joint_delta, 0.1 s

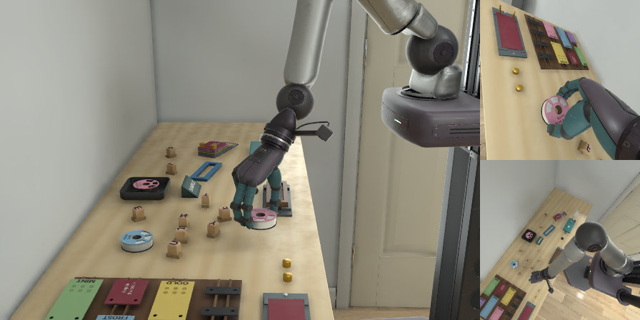R joints -7 49 26 111 30 -14 -51, 485 270 66, 0 0 -100, 78 63 0, 57, tips 15 10 124, 24 81 125, 7 82 126, -9 40 58, -21 40 53. Torso joints 732. Base. Camera 580 1262 516, -5 -95 -32, -100 6 -1

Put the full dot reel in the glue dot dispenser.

R616448545562440527501485t501515499i499491499m500493499r500500500l500501499
